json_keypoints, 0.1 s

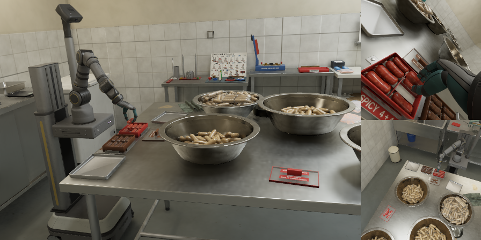R 473 -207 941, 0 0 -100, 100 2 0, 17, tips 13 25 105, 18 55 105, 3 54 106. Base. Camera 1143 -1673 1433, -25 92 -30, 97 24 -6
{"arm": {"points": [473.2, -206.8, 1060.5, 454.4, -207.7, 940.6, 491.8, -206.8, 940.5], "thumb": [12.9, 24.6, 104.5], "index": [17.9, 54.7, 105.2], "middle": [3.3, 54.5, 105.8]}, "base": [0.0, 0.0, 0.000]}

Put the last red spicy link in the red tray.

{"arm": {"points": [464.4, -223.3, 1046.4, 452.6, -224.6, 926.4, 475.5, -223.8, 926.3], "thumb": [12.9, 31.5, 102.2], "index": [17.8, 50.6, 104.2], "middle": [3.4, 51.1, 104.7]}, "base": [0.0, 0.1, 0.000]}
